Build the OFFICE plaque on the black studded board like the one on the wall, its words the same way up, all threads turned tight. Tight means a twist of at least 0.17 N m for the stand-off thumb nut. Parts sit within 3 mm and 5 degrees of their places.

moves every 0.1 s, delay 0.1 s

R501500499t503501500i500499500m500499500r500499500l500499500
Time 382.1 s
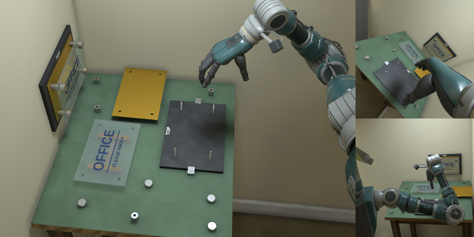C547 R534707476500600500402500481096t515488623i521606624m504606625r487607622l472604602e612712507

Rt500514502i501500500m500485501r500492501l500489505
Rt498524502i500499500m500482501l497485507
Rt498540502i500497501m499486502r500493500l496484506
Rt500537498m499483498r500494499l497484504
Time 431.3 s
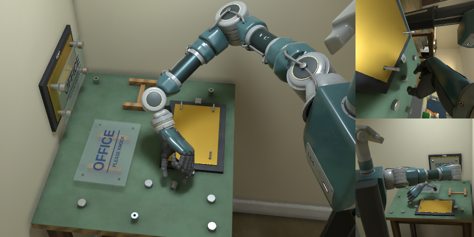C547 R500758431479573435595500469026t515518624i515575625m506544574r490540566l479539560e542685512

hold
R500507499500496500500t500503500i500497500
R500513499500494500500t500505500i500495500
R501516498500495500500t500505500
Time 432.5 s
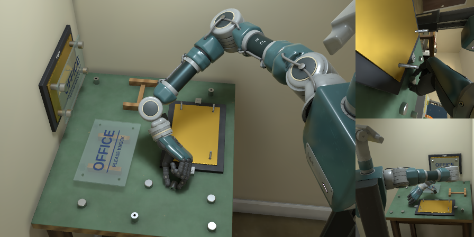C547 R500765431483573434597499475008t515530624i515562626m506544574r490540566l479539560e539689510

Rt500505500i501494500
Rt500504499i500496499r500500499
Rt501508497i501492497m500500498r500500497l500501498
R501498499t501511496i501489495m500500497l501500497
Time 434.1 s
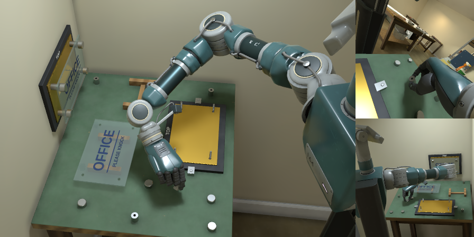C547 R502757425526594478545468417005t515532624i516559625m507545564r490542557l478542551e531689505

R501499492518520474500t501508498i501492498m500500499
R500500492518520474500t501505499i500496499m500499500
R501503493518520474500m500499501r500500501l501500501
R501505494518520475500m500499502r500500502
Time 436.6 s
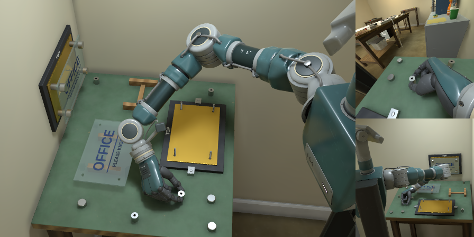C547 R503765421573568490486500401006t515531624i515560626m507544565r490542558l479541553e522693497

Rt500499500i500499500
Ri500501500
R502499499t500498500i500502500
Rt500498500i499503500
Rt500497500i499503500
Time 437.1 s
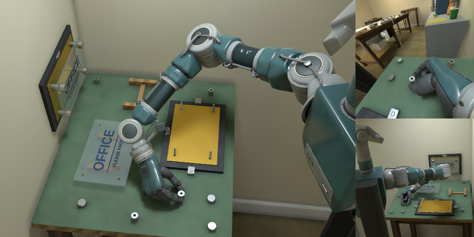C547 R504764421573568490486500401009t515530624i516561626m507545565r490542558l479541553e523693497

Rt500492500i499509500m500499503r500499502l500500502
Rt500488500i500513500m500498504r500498503
Rt500491500m500500503r500499503
Rm500500502l500500502
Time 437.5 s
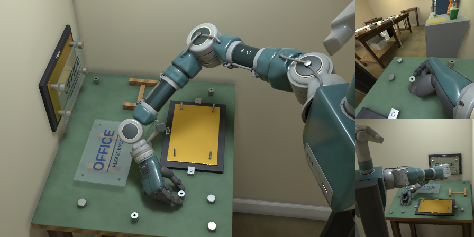C547 R504764421573568490486500401020t515522624i515570626m507543568r490541560l478541554e523693497

Rm499500505r500500502
Rr500500502l500500502
Rr500500502
Rr500500502l500500502
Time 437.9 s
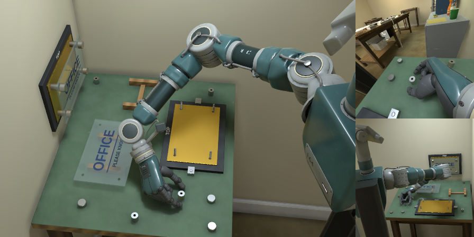C547 R504764421573568490486500401027t515517624i515576626m506543572r490541562l478541556e523693497

Rr500500502
R501499499r500500502
R501492499l501499501
R501481499r500499501
R501474500
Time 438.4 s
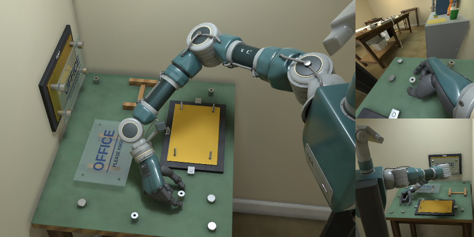C547 R504762421573568490486500401028t515517624i515576626m506543573r490541566l478540559e523692497

R501473500
R501480499
R501490499
R501497499
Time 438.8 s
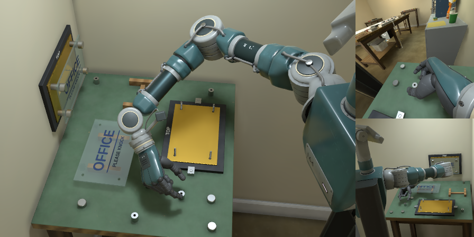C547 R504753421573568490486500401028t515517624i515576626m506543573r490540566l479540559e524688500

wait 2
Rt500499500i500501500m500500501
Rt500493501i501509501m500500512
Rt500483501i504518501m499515535
Rt500476500i504521500m499538547
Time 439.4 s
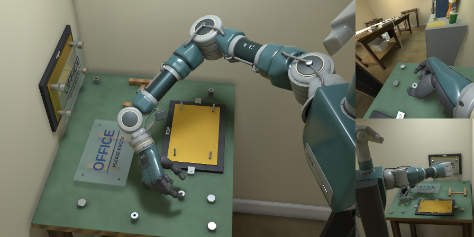C547 R503753421573568490486500401030t515515625i515579626m506542577r490540566l479540559e525688500

Rt500478497i506519497m501558537
Rt500486497i505512497m501544516
Rm501527502
Rm501512500
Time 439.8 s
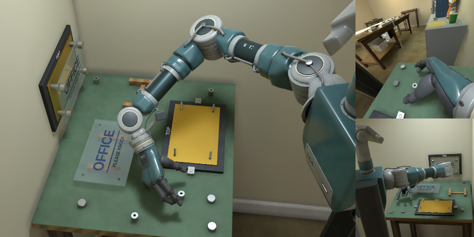C547 R504753421573568490486500401094t515490623i522603625m506595626r490540566l479540559e525688500

hold
Rm500503500
hold
hold
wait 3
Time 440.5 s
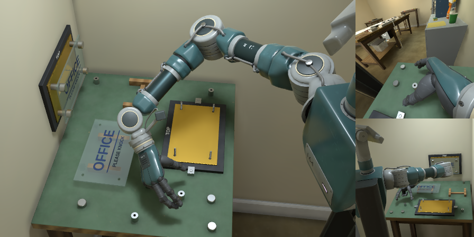C547 R504753421573568490486500401096t515488623i523606624m506607625r490540566l479540559e525688500

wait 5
R504497500499506516500t500509502i501493501m500497500
R507496501498511532500t500515502i501487501m500491500
R509495502502512542500t500517501i500485501m500488500
R509496500507510541500t500512500i500487500m500488500e539474527
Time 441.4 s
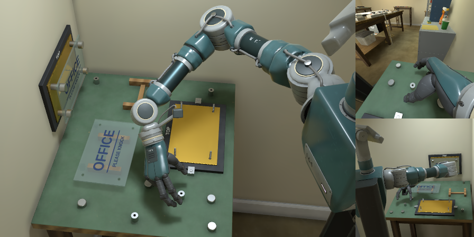C547 R504753421550585483478494403085t515498625i524596625m506601625r490540566l479540559e532685506

R506496496511508533500t500511500i500487500m500488500
R504497495512505525500t500508500i500488500m500488500
R503498496512504520500t500509500i500495500m500488500
R503499498508502512500t500502500m501500500l500499500
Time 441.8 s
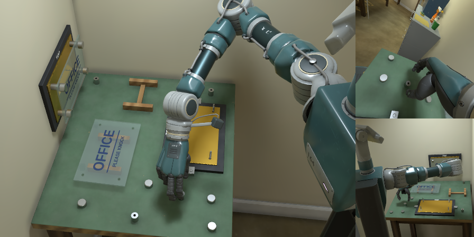C547 R505753421508600495471497404056t515512624i524580625m506585625r490540566l479540559e543677514

Rt501513498i500495499m500497499r500501499l500500499
R500500500501500501500t500501500i500498500m500497500r500501500l500500501
Rt500507499i500496500m500494499l501500500
Rt501516497i499491499m500489498r500500497l501500498
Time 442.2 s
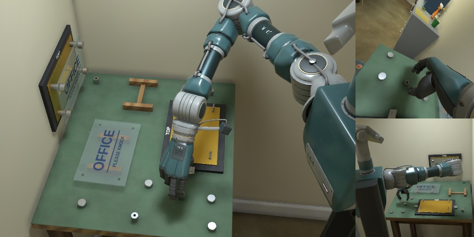C547 R504752421501600500469500405045t515519624i524577625m506580625r490541566l478539559e544677514

R501501499t500501500i500498500m500498500r500499500l500499500
R501507500t500500501i500496500m500497501l500500501
R501513500t499498502i500498501m500498502r500500502
R502517500t500501501
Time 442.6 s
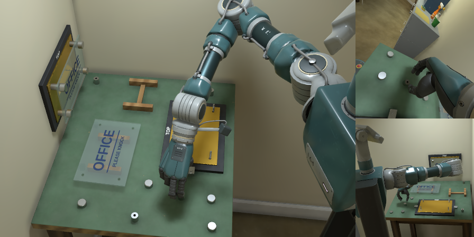C547 R504754421501600500469500405035t515524624i524572625m506575625r490540566l479539559e544677514

R502517499t500503500i500496500m500495500
R501517499t500504500i500495500m500494500
R501516499501501501500t500504500i500495500m500494500
R501512499t500504500i500495500m500495500
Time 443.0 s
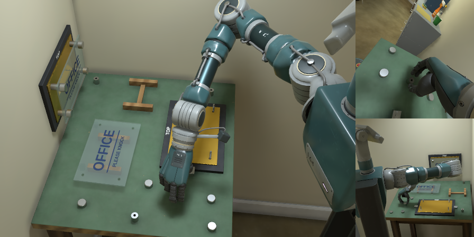C547 R504761421501600500469500405025t515527624i523566625m506568626r490540566l479539560e542679513

R502506499t500504500i500495500m500494500
R501502500t500504500i500495500m500494500
Rt500504500i500495500m500494500
Rt500502500i500499500m500494500
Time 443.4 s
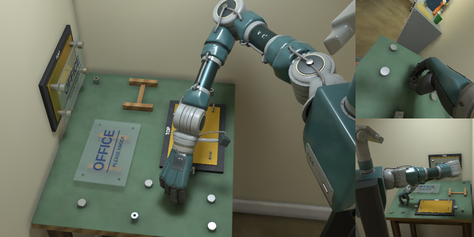C547 R504764421500600500469500405015t515532624i524561626m506561626r490540566l479539560e541681512

Rt500499500m500494500
Rt500501499i500498499m500499499
Rt500507498i500496499m500499498r500500499l500500499
R502496499500499500500t501510498i500495499m500499499r500500497l500500497
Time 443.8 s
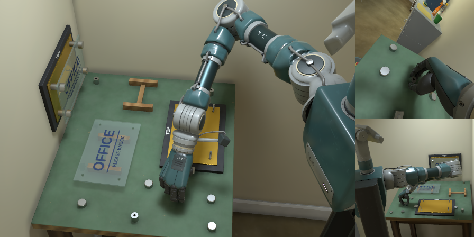C547 R504764421500600500469500405013t515531624i524560625m506557626r490540566l479539560e541681512

R504481501t501508498i499496499m500498499
R507464507500498500500i499495499m500497499r500500497
R514452517500493500500t501508498i499494498m500496498r500500497l501501498
R522451529500488500500t501509498i499494498l501501498
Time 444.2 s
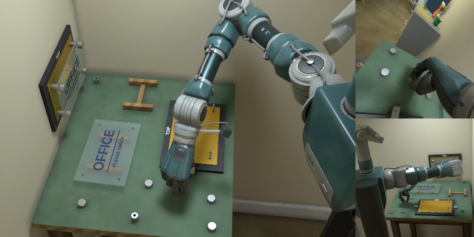C547 R506754423500600500471500404011t515533624i524560626m506558625r490540563l479539557e545678514

R529461541500484500500t501510497i499494498m499495498r500500497l501501498
R534476548500483499500t501512497i498494498r500500497l500500498e565485515
R536491551500484499500i498493498l500500498e565489509
R533502547499487499500m500496498r500501497l500500498e557491504
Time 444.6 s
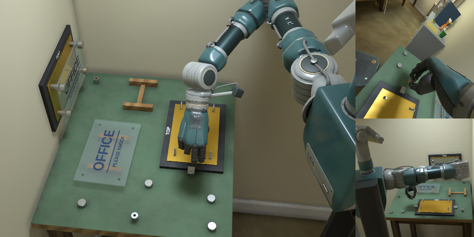C547 R518741441500600500492500400010t515533624i524560626m506557625r490540559l479540554e567670521

R524512534500491499500l500501498e535492501
R514518519500495499500e515497500
R505514507501497499500
R501506502t502511496r499501499l500501499
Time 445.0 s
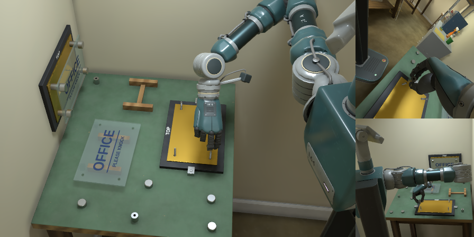C547 R527746453500600499503499400010t515533624i524560626m506557625r490541557l478541552e583667521

hold
hold
R499506500499500497500i499492497r500502499
R498512500498500495500
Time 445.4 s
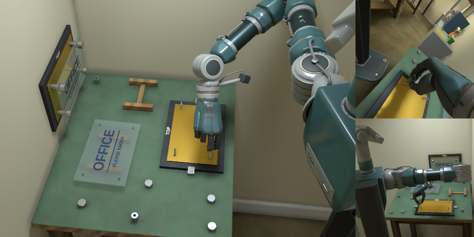C547 R527746453501600500504500400010t515533624i524560626m506557625r490542556l478542551e583667521

R498513500498500495500
R500510500
R501507499
R501506499
